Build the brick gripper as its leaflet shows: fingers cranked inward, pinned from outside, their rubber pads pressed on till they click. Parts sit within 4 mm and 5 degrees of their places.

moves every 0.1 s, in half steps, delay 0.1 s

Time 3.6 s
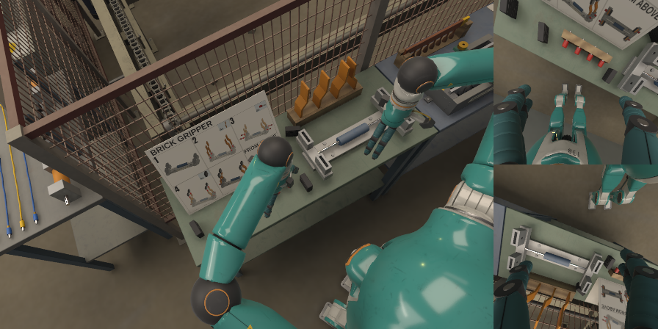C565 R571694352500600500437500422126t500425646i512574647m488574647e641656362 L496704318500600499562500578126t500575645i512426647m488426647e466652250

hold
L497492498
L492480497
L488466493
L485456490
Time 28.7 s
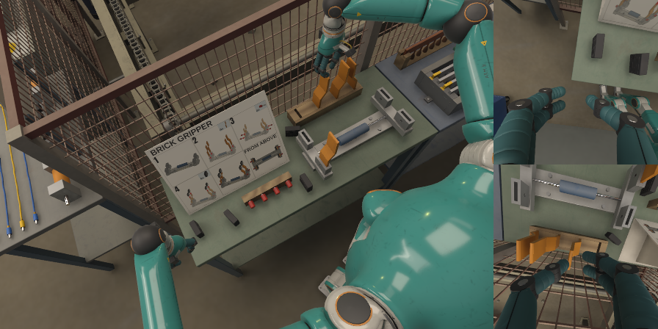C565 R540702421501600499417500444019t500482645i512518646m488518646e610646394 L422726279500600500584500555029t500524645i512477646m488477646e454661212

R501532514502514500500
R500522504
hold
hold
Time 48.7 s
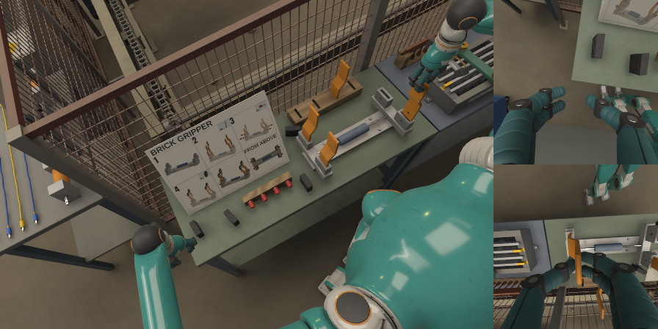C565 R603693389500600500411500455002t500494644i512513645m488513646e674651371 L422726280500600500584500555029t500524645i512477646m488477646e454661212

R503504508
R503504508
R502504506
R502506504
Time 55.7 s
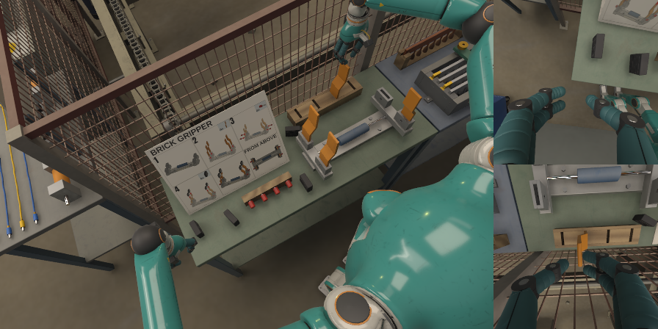C565 R559707434500600500411500454020t500481646i512518647m488518646e623650395 L422726279500600500584500555029t500524645i512477646m488477646e454661212

hold
R500512498
R498524496
R496532496
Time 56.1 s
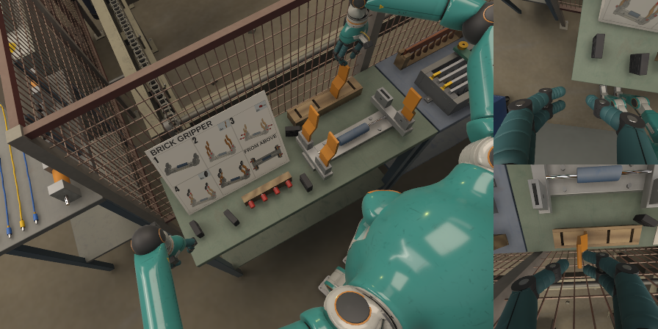C565 R558710433500600501411500454020t500481646i512518647m488518646e624650396 L422726279500600500584500555029t500524645i512477646m488477646e454661212

R494534494498502500500
R494532494e494506502
R496526496t500505500i500496500m500496500e498502500
R498514498i500495500
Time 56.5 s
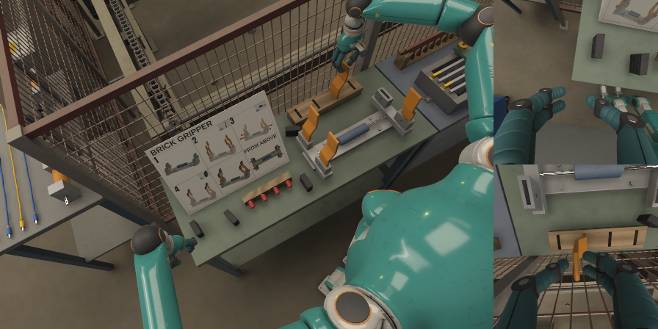C565 R557717432500600500411500455019t500482646i512518647m488518646e623652396 L422726279500600500584500555029t500524645i512477646m488477646e454661212

R500508500t500506500i500495500m500495500
Rt500506500i500495500m500495500
Rt500506500i500495500m500495500
Rt500506500i500495500m500495500
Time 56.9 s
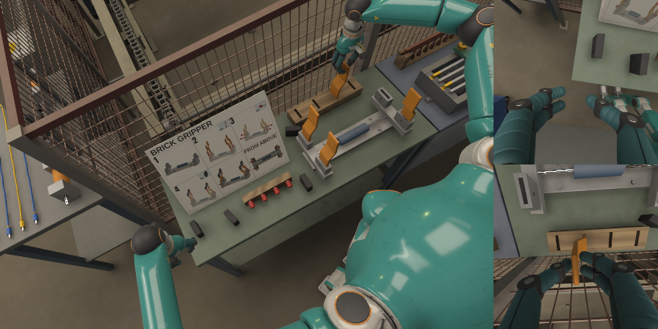C565 R557718432500600500411500455006t500489646i512512647m488512647e623652396 L422726279500600500584500555029t500524645i512477646m488477646e454661212

Rt500500499i500498500m500495500
Rt500507497i500496498m500496498
Rt500517491i500488494m500489494
Rt500526485i500481491m500482491
Rt500527484i500480490m500480490
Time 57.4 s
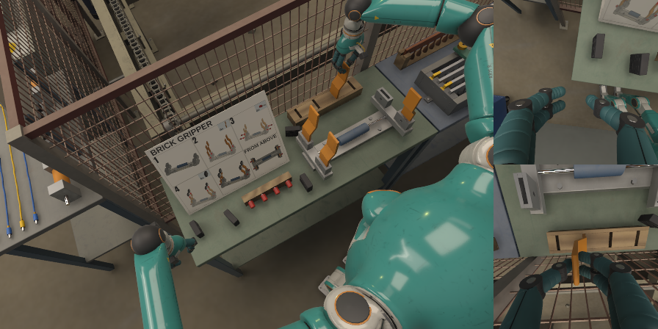C565 R557718432500600500411500455002t500491645i512510646m488510646e623652396 L422726280500600500584500555029t500524645i512477646m488477646e454661212

R500496498
R498480498
R494460496
R494436496502500502500t500525485
R498422496502498502500
